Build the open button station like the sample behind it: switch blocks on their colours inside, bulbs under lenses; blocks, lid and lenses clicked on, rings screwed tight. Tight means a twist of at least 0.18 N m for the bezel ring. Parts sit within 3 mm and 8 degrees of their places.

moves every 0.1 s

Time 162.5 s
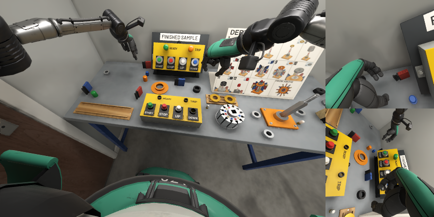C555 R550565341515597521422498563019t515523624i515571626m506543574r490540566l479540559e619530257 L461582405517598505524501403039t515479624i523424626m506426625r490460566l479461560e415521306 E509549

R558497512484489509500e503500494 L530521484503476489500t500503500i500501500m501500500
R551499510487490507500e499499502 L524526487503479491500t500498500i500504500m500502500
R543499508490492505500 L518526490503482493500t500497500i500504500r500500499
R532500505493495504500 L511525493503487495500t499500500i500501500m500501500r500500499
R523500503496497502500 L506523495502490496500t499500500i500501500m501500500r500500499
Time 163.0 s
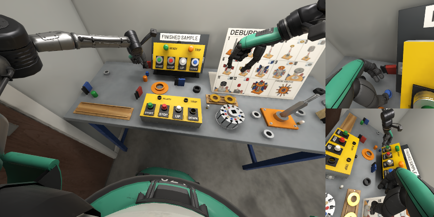C555 R574565345500600502414499551019t515523624i515571626m506543574r490540566l479540559e619531256 L473594399527595518555500416035t515478624i523428626m506429625r490460566l479461560e419525308 E509549

R513499502 L503519497501494497500t500496499i500504499m500502499l500500499
R505499501499499500500 L501515499t500497500i500503500m500502500r500500501l500499500e505505502
L500509500t501496500i500502500m500502500r500500499l500500499
L500503500501500500500t500501500i500499500m500500501r500500501l500500501
Lt500501500
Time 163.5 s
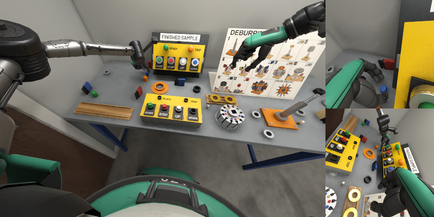C555 R577565346499600500413500549019t515523624i515571626m506543574r490540566l479540559e619531257 L474601399529594521559500419030t515476624i523430625m506430625r490460565l479461559e421527308 E509549

hold
hold
hold
L498508501499499500500
L497515501
L498519501
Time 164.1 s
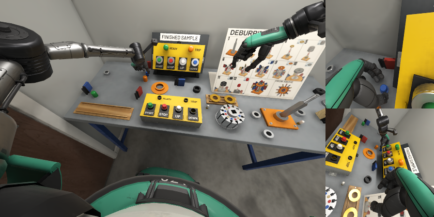C555 R577565346500600500413500549019t515523624i515571626m506543574r490540566l479540559e619531257 L473604399528594520560499420032t515477624i523430625m506430626r490460566l478461560e421529309 E509549

L500515500
L500508500
L500503499
hold
hold
L500498499
